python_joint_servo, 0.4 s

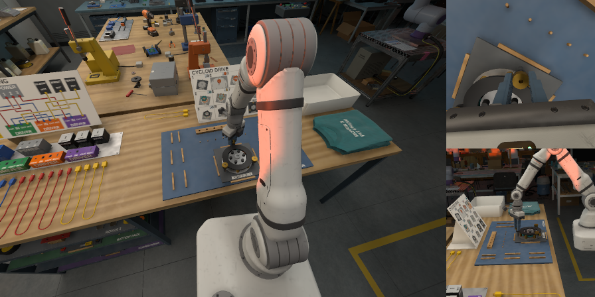R joints -4 29 117 1 31 -39, 533 34 76, 4 2 -100, 66 -75 2, 25. Torso joints 544. Base. Head -6 52. Camera -1 142 708, 61 -7 -79, -11 -99 0
arm.servo_j([-0.065, 0.506, 2.044, 0.025, 0.549, -0.673])
arm.gripper.move(0.025)
torso.move(0.544)
base.move(0.000, 0.000, 0.000)
head.move(-0.112, 0.906)

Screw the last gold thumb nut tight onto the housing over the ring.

arm.servo_j([-0.082, 0.510, 2.045, -0.052, 0.552, 0.361])
arm.gripper.move(0.000)
